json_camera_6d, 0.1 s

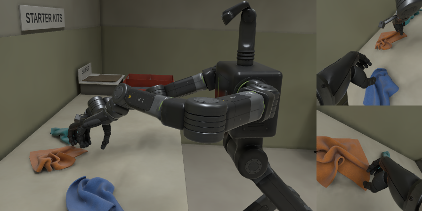R -366 175 1303, -6 95 30, -88 -19 43, 30, tips 15 24 124, 21 69 125, 4 69 125, -13 70 122, -28 72 109. L -215 131 985, -12 94 32, 95 20 -23, 39, tips 15 -20 124, 21 -74 125, 4 -74 125, -12 -75 122, -27 -77 109. Base. Camera 602, 4 -96 -29
{"right": {"position": [-0.366, 0.175, 1.303], "rotation": [-0.471, 0.241, -0.848, -0.880, -0.194, 0.434], "gripper": 0.030, "thumb": [0.015, 0.024, 0.124], "index": [0.021, 0.069, 0.125], "middle": [0.004, 0.069, 0.125], "ring": [-0.013, 0.070, 0.122], "little": [-0.028, 0.072, 0.109]}, "left": {"position": [-0.215, 0.131, 0.985], "rotation": [0.276, -0.273, 0.921, 0.954, 0.198, -0.227], "gripper": 0.039, "thumb": [0.015, -0.020, 0.124], "index": [0.021, -0.074, 0.125], "middle": [0.004, -0.074, 0.125], "ring": [-0.012, -0.075, 0.122], "little": [-0.027, -0.077, 0.109]}, "base": [0.000, 0.000, 0.000]}

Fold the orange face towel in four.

{"right": {"position": [-0.366, 0.177, 1.303], "rotation": [-0.471, 0.241, -0.849, -0.880, -0.194, 0.433], "gripper": 0.030, "thumb": [0.015, 0.025, 0.125], "index": [0.021, 0.069, 0.125], "middle": [0.004, 0.069, 0.125], "ring": [-0.013, 0.070, 0.122], "little": [-0.028, 0.072, 0.109]}, "left": {"position": [-0.215, 0.131, 0.984], "rotation": [0.274, -0.273, 0.922, 0.954, 0.198, -0.225], "gripper": 0.039, "thumb": [0.015, -0.020, 0.124], "index": [0.021, -0.075, 0.125], "middle": [0.004, -0.074, 0.125], "ring": [-0.012, -0.075, 0.122], "little": [-0.027, -0.077, 0.109]}, "base": [0.000, 0.000, 0.000]}
